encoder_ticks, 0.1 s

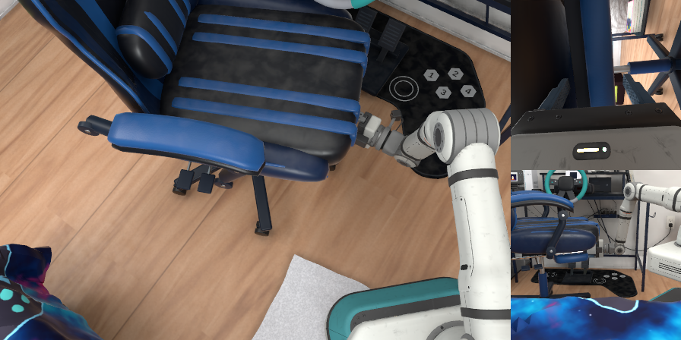R joints 8 77 90 -58 -82 101, 720 95 434, 66 75 -1, -1 -1 -100, 88. Torso joints 162. Camera 162 317 1554, 37 2 -93, -16 -98 -9
2140,2919,3076,1391,1111,3200,88,162

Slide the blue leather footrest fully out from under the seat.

2117,2924,3049,1412,1128,3215,88,162
